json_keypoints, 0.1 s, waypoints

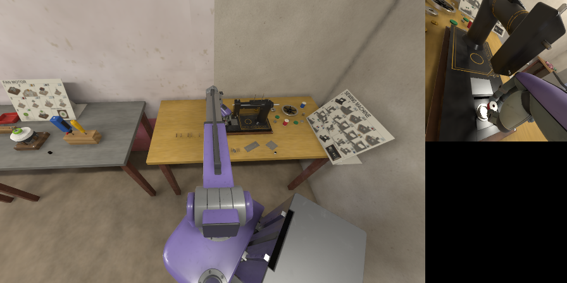R 374 -612 864, -5 0 -100, -100 4 5, 12, tips 15 34 121, 25 62 122, 6 60 123, -8 29 64, -17 31 56. Base. Head -55 53. Camera -2 108 1669, 34 -49 -80, -82 -57 0
{"arm": {"points": [380.7, -612.0, 984.3, 390.5, -612.3, 863.6, 358.5, -610.8, 865.3], "thumb": [15.2, 33.7, 121.3], "index": [24.5, 61.6, 122.4], "middle": [6.5, 59.9, 122.8], "ring": [-7.9, 28.5, 64.3], "little": [-16.8, 31.2, 56.4]}, "base": [0.0, 0.0, 0.000], "head": [-0.963, 0.926]}

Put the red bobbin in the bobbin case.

{"arm": {"points": [381.8, -617.4, 967.7, 385.1, -611.5, 847.5, 365.1, -610.6, 848.7], "thumb": [16.0, 41.4, 118.7], "index": [22.9, 57.1, 121.8], "middle": [6.0, 56.6, 121.3], "ring": [-8.6, 29.0, 63.6], "little": [-16.2, 31.2, 57.0]}, "base": [0.2, 0.9, 0.000]}
